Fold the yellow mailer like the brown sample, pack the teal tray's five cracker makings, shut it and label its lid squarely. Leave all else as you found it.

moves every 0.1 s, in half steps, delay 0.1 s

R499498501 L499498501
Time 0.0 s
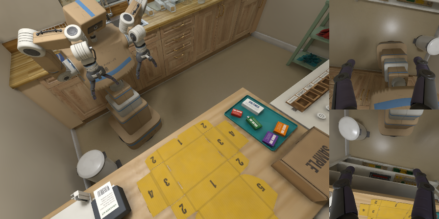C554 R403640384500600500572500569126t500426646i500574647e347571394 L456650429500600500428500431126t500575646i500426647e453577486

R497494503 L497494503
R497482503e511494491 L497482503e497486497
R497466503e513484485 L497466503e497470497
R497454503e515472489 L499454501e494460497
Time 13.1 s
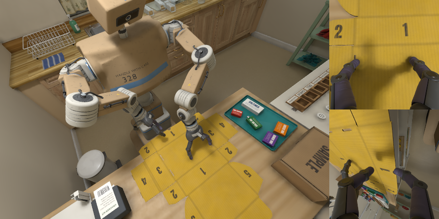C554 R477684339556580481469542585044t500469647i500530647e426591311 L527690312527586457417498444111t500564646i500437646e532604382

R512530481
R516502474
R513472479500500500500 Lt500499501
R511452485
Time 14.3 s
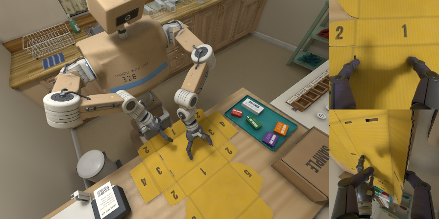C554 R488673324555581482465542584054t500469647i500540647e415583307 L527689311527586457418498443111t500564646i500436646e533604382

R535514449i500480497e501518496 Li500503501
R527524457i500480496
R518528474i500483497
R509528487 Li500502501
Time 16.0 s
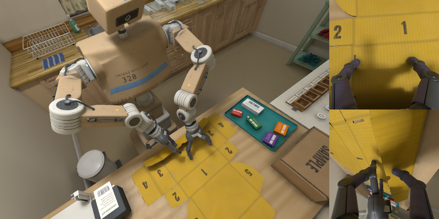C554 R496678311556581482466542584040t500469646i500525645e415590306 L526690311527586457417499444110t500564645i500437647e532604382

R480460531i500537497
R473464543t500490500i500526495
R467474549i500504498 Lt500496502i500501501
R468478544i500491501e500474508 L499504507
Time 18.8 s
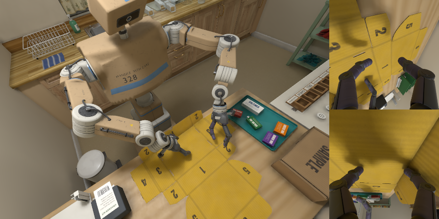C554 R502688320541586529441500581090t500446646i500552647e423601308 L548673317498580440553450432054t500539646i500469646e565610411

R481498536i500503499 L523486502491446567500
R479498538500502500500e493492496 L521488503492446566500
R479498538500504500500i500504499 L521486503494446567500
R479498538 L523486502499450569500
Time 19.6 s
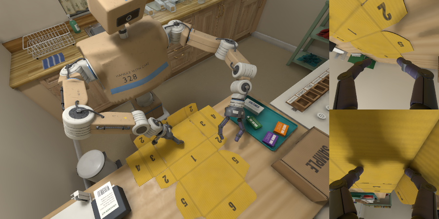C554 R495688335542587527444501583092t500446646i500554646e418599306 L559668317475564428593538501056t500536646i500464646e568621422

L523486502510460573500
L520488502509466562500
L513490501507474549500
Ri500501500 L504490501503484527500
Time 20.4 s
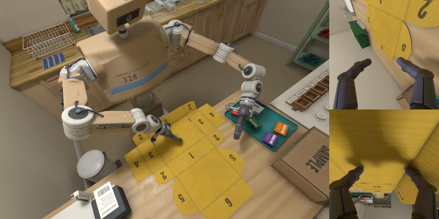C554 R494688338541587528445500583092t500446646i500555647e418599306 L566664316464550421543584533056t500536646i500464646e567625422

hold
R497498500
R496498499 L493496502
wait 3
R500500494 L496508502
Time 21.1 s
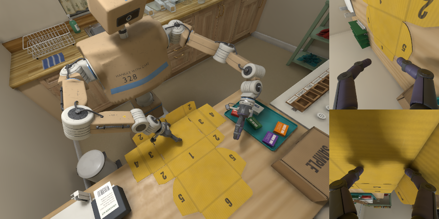C554 R494688338541587528445500583092t500446646i500554647e417599306 L565664316464550421543584533056t500536646i500464646e567626422

R501502490 L496520502
R500506492 L494524500
R497506497499500499500 L495524503
R496506502494502497500i500499500 L495524503
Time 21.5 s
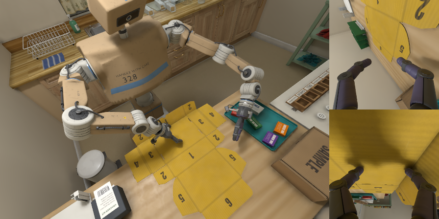C554 R494689336542587528445500583092t500446646i500555646e417600306 L565668316464550421543584533056t500536646i500464646e566627421

R496506502490500493500i500498501 L496526502
R496504502485500489500t500499500i500498501 L494526500
R495504503481500488500i500497501 L494528500
R493504505481500488500 L496524502
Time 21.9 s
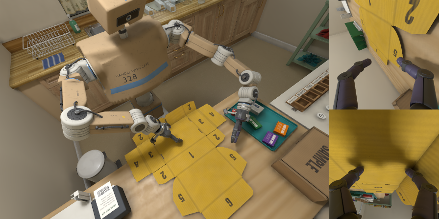C554 R494689336546586523445507583093t500446646i500556646e416600305 L565674316464550421543584533056t500536646i500464646e565629420

R495504503481502488500i500496501 L497522503
R496504502484502491500t500499500 L496520502
R497506500488500495500i500496501 L496520502
R497506500493500496500 L496510502
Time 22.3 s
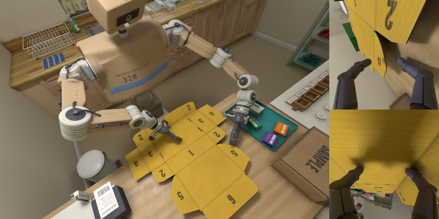C554 R494688337552584512446522581093t500445646i500555646e416599305 L565681316464550421543584533056t500536646i500464646e563632419

Ri500495502
L497496500
hold
hold
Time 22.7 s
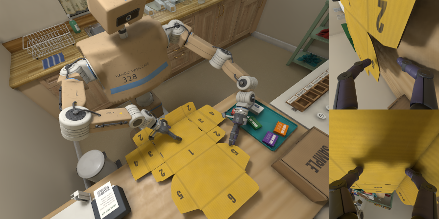C554 R493688337553584511446523581094t500445646i500555646e416600305 L565682316464550421543584533056t500536646i500464646e563632419

Ri500495501 L478484488
L458474475
L444480466
Ri500494501 L437490462
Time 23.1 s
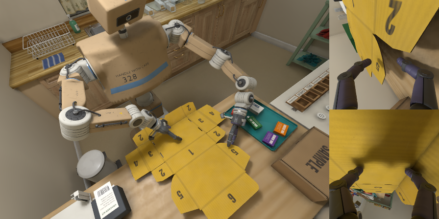C554 R493688337553584511446523581093t500445646i500555647e416599305 L560679313464550421543584533056t500536646i500464646e562632418

Rt500501500 L434494460499502499500
L437494465497506495500
R498508496501502501500 L454488483491516486500
R500508494507502507500 L475482504483524477500
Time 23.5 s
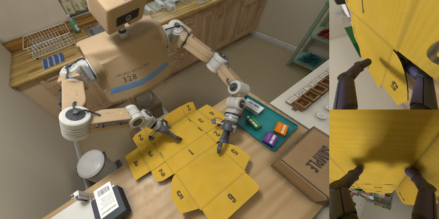C554 R493688337553584512446523581093t500445646i500555647e415600305 L546678304462550422547583530056t500536646i500464646e558634412

R500508494512502511500 L485480516480528471500
R501510493516502512500i500493501 L485478519479530470500
R500510494518500513500 L487478521480530471500
R498510496516500512500 L484476524481530470500
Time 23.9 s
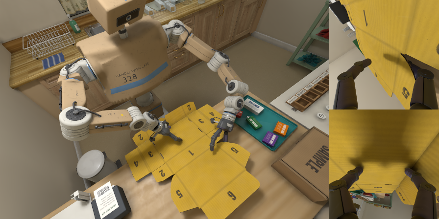C554 R494689336547586521445510583091t500445646i500553647e416600305 L542675307456546423567574506057t500538646i500464646e561633416

R499512499513500509500t500501501 L484476526481528470500
R497512500509500508500i500498500 L485476529481530470500t500498500
Ri500499500 L486478528481530470500
Ri500501500 L484480526481530470500t500497500
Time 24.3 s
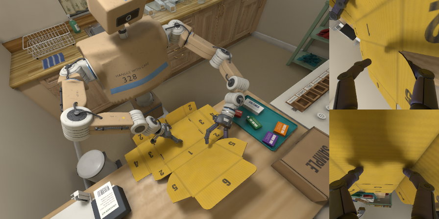C554 R494689336543586526445502584088t500445646i500550647e417600305 L539671313450546427580556480058t500538646i500464646e564630420

L484486526480530471500
Rt500502501i500502500 L486490528479530470500t500496500
Ri500503500 L486496528479530473500
Ri500504500 L486498528479532473500t500496500
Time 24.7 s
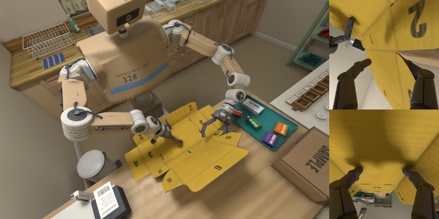C554 R494689336543586526445503584089t500444646i500550647e417600305 L537669318445546430583536458058t500538646i500464646e566628422

Rt500503501i500505499 L486498528479532473500
R496512504504500504500i500506499 L485500529479532473500
L483504528479532473500t500495500
Rt500503501i500505500 L483512525477530471500
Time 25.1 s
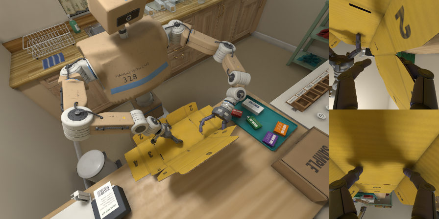C554 R495689336543586526446502584091t500445646i500552646e417601305 L535670325437546437574508433058t500538646i500464646e568625425

R493510505 L483522522476528470500t500495499
Rt500503500i500505500 L481530521477528469500t500495499
Rt500503500 L483534519479526470500
L483534519479524470500
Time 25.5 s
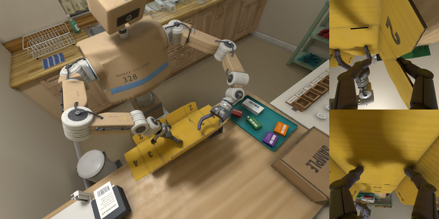C554 R494689336543586527445501584091t500446646i500554646e417601305 L533675329435548441557480421055t500536646i500464646e569625426

Rt500501500 L484532515480522471500
L485528511480520474500
L485528508483518477500t500498500
Rt500499500i500501501 L485528508488514481500
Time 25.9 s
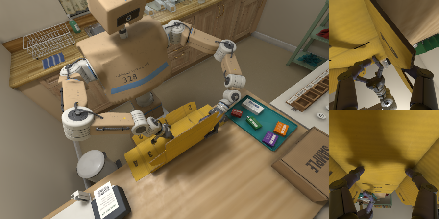C554 R494689336542586528445500584092t500447646i500556646e417601305 L531681332435551443538457418055t500535646i500464646e568625426

L488528508494506489500
R495506503i500500501 L490524508t500498500
R495494503t500499500 L493516507501500499500t500498500
R496478502i500500501e501480501
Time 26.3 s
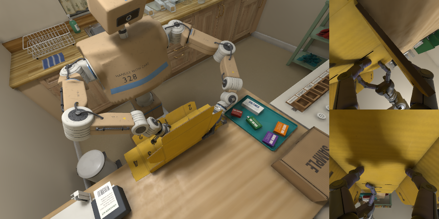C554 R494689336542586528445500583092t500447646i500556647e417600305 L529686333436552444532451419056t500537646i500465646e568627426

R499464501t500499500i500499500 Li500499501e500496494
R499464501i500498500
R497478500 Li500497502
hold
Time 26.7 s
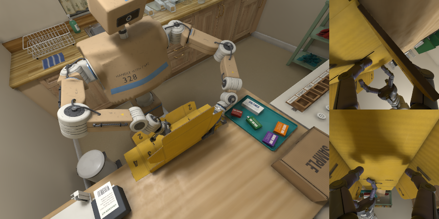C554 R494683336542587527445500584092t500446646i500555647e417596306 L529686333435552444531451418055t500537646i500466646e568626426

Lt500496499
Li500496501
R499492501t500505500i500495500 Lt500495500
R499466501t500511500i500489500 L497508503500498497500t500495500i500495501
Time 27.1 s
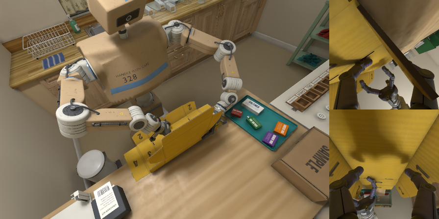C554 R494682336542587527445500584090t500447646i500554647e416595306 L529686333435552444531452418055t500537646i500466647e568626425

R496436502500502500500i500489500 L496508504498498496500
R483420504503512505500t500508500i500489500 L496508504496498496500
R469420507508526512500t500504500i500490500 Li500495500
R449450508512546519500t500504500i500495500 L497508503497498495500t500496499i500494500
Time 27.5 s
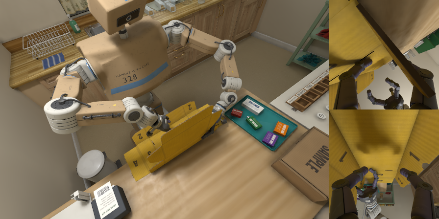C554 R492669336541587526451497587068t500457646i500542647e413588306 L529686333436552443531450419054t500536646i500466647e569626426

R434482511517564526500t500505500i500495500e471476496
R427498512519570530500 L497508503i500493501
R427500512520572531500i500496499
R429500514517572529500t500506499i500489498
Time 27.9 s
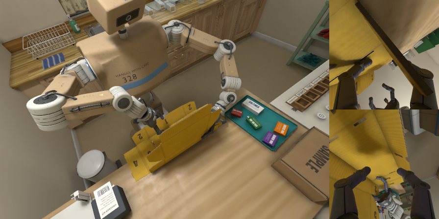C554 R476665339533592518506479598057t500462646i500536647e406581305 L529685333437552443530449420054t500536646i500466646e569626427

R427500512516574527500t500501500i500500499 Li500492501
R427500512513574525500i500503501e485482502
R426500514511576523500i500505501 Lt500498499
R427502515510576522500
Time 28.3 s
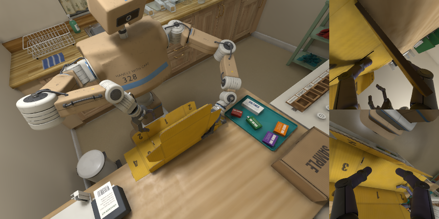C554 R462666341526596512554475581054t500464646i500535646e403579305 L529685333437552443530449420054t500536646i500466646e569626427

R430508512508574524500i500501500 Li500491502
R449530508507554517500 Lt500498500
R471554506505532510500 L499508504499500499500
R487562499503514505500 Li500490501
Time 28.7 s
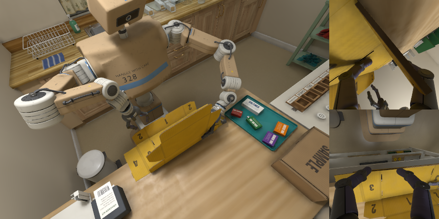C554 R450671343517598508587481546055t500464646i500536647e402578305 L529685333437552443530449420054t500536646i500466647e569626427

R500556492500502503500e515540492
R509530481500488500500
R511506472499476499500 Li500490501
R507492474499464499500 L497508503500498497500
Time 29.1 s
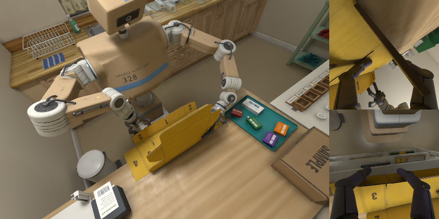C554 R450680340515598509586483548056t500464646i500536647e404586303 L529685333436552443530448420054t500536646i500465647e569626427

R503490479500454500500 Li500489501
R502490483500450500500
R502490486500452500500 Lt500499500
R504490487500452500500
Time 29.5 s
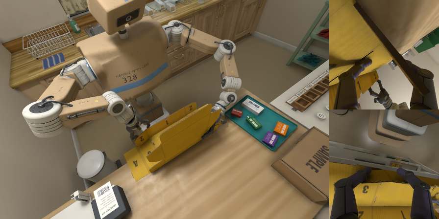C554 R451679335511598513565483574056t500464646i500536647e401586302 L529685333437552443530448420054t500536646i500465647e569626427

R507490490500448500500
R510490492499448499500e517482508 Li500489501
R511490494499450499500 Li500488501
R514490494500452500500
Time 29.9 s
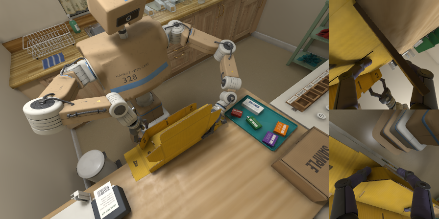C554 R453677333506598516533482593056t500463646i500536647e403584303 L529685333437552443530448420055t500536646i500465647e569626427

R521490497500450500500 Li500488500
R531492504497452500500t500500499 Lt500499500
R540496509497460500500
R548502516500490500500
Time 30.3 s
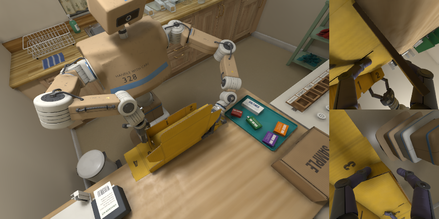C554 R459676333499599517498483599056t500463646i500536647e411581306 L529685333436552443530448420055t500536646i500464646e569626427

R551506521501522499500
R544506523500540497500
R535504524499548499500 Li500488501
R527502524500552500500t500501501
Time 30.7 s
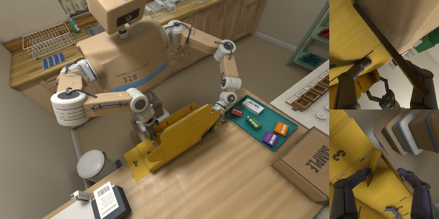C554 R469677337502599517515483597057t500463645i500537647e420584310 L529685333436552442530448420055t500536646i500464646e569626427

R520502523500550500500i500498500 Lt500500499
R517502520500546497500t500505500i500493499e510510504
R511500518500540497500t500507499i500490499
R505498510500524500500t500505499i500492499 Lt500499500
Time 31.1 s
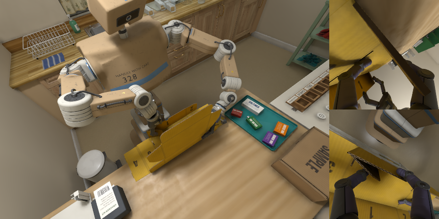C554 R474678342509599515551483584050t500465646i500532646e423587311 L529685333436552442530448420056t500537645i500464646e569626427

Rt500505499i500495499
R499498501t500504500i500497500 Lt500499501i500487501
Rt500503500i500499500
hold
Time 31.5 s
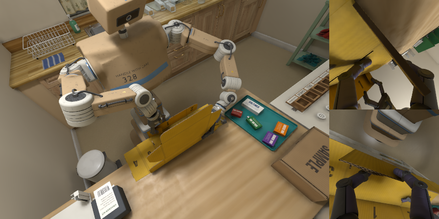C554 R475678342509599514554483582042t500469646i500528646e424587311 L529685333436551442530448420056t500537646i500464647e569626427

hold
R491498492500480500500
R483496482500458500500i500500501
R476494476500448500500
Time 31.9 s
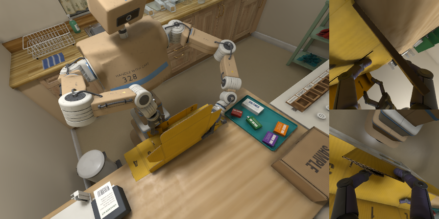C554 R474678341508599515545483588043t500470646i500529646e423587311 L529685333436551442530448420056t500537646i500464647e569626427

R470494476500444500500i500499500
R465494476500442500500
R460492475500444500500
R445492475500452500500t500500501i500499500e471478493
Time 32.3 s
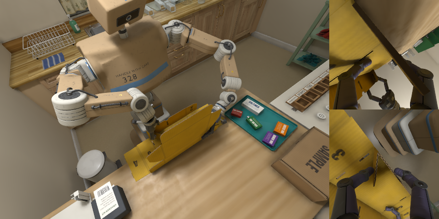C554 R466677335500598517499483598044t500470646i500530647e419583309 L529685333436551442530448420056t500537646i500464647e569626427

R436488475500462500500 Lt500499499
R447470482500478500500
R465454488500496500500t500494500i500507500
R479444478505514497500
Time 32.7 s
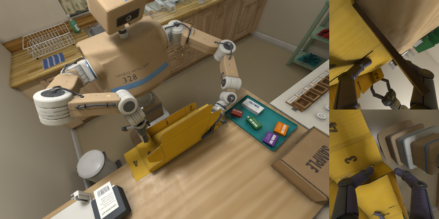C554 R456672331498599517482483597045t500469646i500531647e409577307 L529685333436552442530448420056t500536646i500464647e569626427

R485448460511530494500i500506500
R482478433516550488500i500502500 L496510504
R476510414522566485500 Li500487501
R472528405523572483500e401556476
